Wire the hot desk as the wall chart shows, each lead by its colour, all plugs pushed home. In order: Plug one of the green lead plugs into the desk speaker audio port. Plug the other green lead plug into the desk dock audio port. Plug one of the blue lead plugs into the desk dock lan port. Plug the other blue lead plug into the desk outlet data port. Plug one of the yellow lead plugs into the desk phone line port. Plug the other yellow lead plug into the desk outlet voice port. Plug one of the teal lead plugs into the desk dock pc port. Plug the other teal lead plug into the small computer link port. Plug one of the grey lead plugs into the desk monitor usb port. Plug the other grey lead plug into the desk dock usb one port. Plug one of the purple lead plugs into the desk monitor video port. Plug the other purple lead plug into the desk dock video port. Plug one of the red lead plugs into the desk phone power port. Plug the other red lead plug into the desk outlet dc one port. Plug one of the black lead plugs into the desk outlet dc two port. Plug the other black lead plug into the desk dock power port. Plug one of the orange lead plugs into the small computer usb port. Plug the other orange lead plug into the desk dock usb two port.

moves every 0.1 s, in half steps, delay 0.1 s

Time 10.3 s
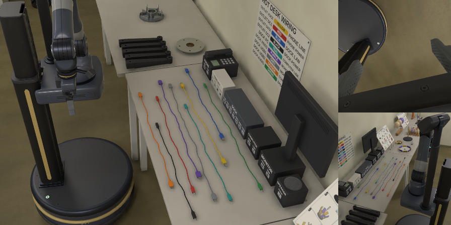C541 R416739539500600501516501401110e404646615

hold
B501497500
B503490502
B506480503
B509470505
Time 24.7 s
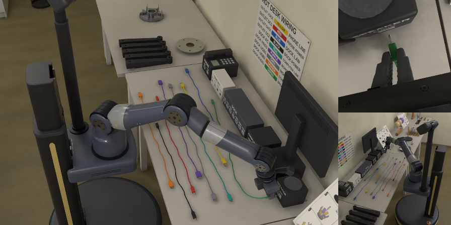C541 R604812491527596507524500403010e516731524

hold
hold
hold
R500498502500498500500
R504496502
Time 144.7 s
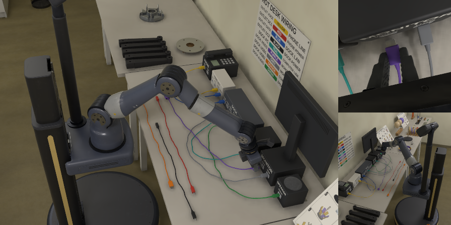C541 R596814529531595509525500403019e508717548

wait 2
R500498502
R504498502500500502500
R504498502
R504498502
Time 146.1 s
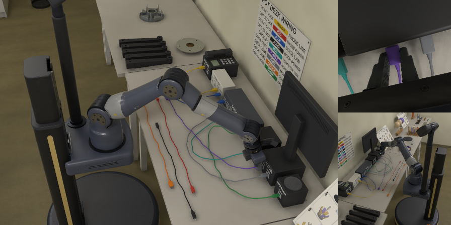C541 R600814530529595509525501403019e510720548

R518498506
R522500508
R500500500500500498500
R500500500
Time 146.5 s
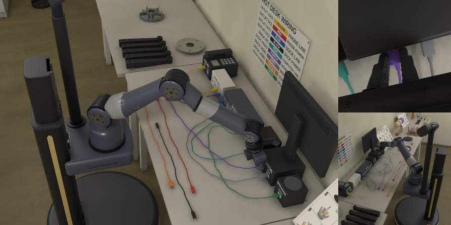C541 R600814530528596508525501403019e511722548

hold
hold
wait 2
R500498502500498496500
R496498502
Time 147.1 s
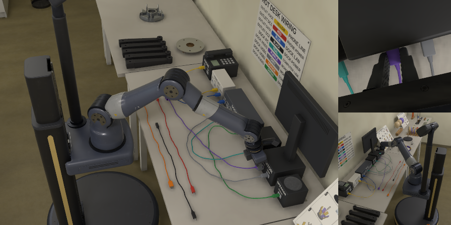C541 R600814530529595508525501403019e511721548

hold
hold
R496498502502500500510
R496498502502500500508
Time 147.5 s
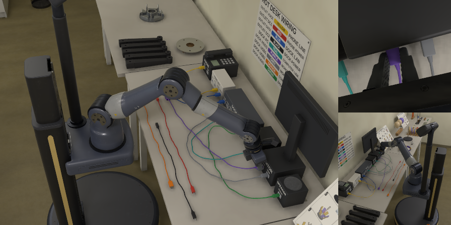C541 R600814530531595508526500403019e510720548

hold
hold
R498496500
R492488498500496500500
R484476500500492500500
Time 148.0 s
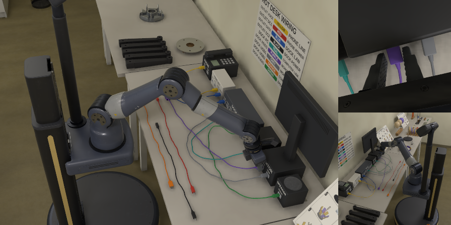C541 R600814530530595509526501403027e510720548

R466466517500484500500
R451464537498476500500
R435470565498468500500
R424480589500462500500
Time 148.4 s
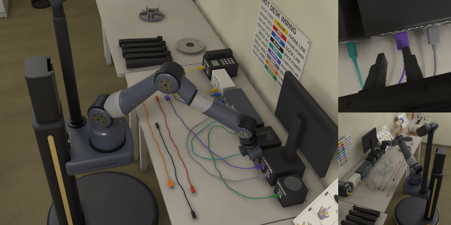C541 R593808534529595512537500407027e505713550

R418486601500460500500
R420490603500460502500
R418494605500460502500
R414496612500458502500
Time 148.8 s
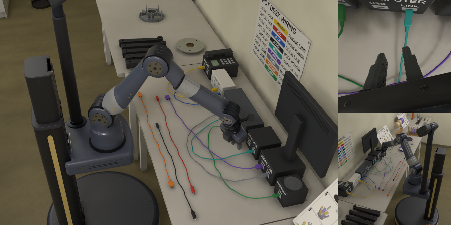C541 R577804554525595519562500421027e494701559

R414496612502456500500
R414498612502456500500
R412498614500456502500
R416498612500458502500
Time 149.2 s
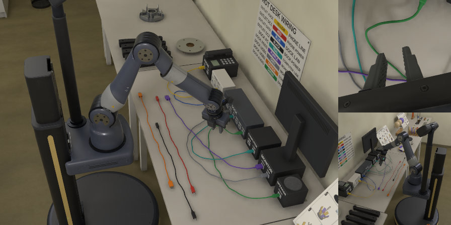C541 R558804578518595526583500445027e484693568

R416500612500458500500
R412500612502458500500
R414498610502458502500
R416500610500458502500
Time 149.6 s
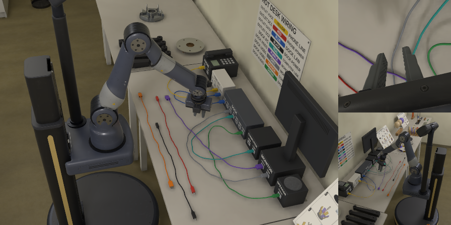C541 R540804603508595530597500474027e475689576

R418502609500458500500
R418502607502458500500
R418504607502460500500
R422506603502460502500
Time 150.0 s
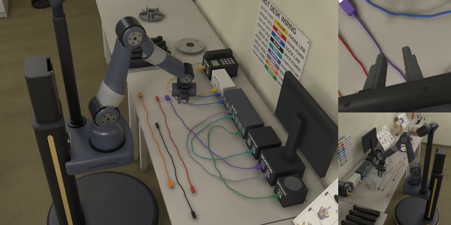C541 R522804626499595531600500505027e469687584

R434512589502462502500
R449518567502464500500
R471520541500474500500
R488518518500484500500
